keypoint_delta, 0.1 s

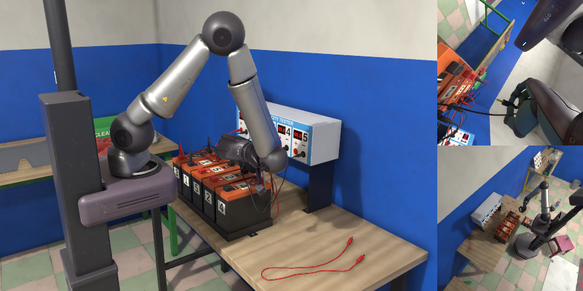R 25 367 1092, 0 8 100, -100 -3 0, 0, tips 17 36 105, 19 56 108, 7 45 62, -10 42 56, -22 42 51. Base. Camera 1502, -1 32 95, 100 2 0

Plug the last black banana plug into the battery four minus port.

R493555496498497501498496500t504522485i505479483m500500500r500499501l501499501 B500500500
